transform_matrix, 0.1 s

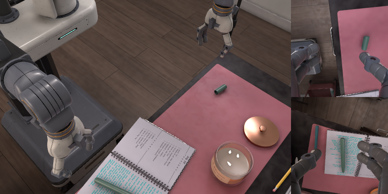R 601 -172 169, 0 0 -100, -34 94 0, 61, tips 0 -40 145, 12 38 146, -12 39 147. L 600 401 141, 0 0 -100, 99 -14 0, 69, tips 0 43 145, 12 -42 147, -12 -42 147. Camera 916 -257 796, -41 43 -80, 72 69 0
right matrix: -0.939 -0.343 0.004 0.601 -0.343 0.939 0.004 -0.172 -0.006 0.002 -1.000 0.169; gripper: 0.061; thumb: 0.000 -0.040 0.145; index: 0.012 0.038 0.146; middle: -0.012 0.039 0.147
left matrix: 0.142 0.990 0.000 0.600 0.990 -0.142 0.004 0.401 0.004 0.000 -1.000 0.141; gripper: 0.069; thumb: 0.000 0.043 0.145; index: 0.012 -0.042 0.147; middle: -0.012 -0.042 0.147

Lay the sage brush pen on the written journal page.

right matrix: -0.940 -0.343 0.002 0.582 -0.342 0.940 0.003 -0.183 -0.002 0.002 -1.000 0.178; gripper: 0.069; thumb: 0.000 -0.044 0.145; index: 0.012 0.043 0.146; middle: -0.012 0.044 0.147
left matrix: 0.142 0.990 0.000 0.600 0.990 -0.142 0.003 0.401 0.003 0.000 -1.000 0.141; index: 0.012 -0.043 0.147; middle: -0.012 -0.043 0.147
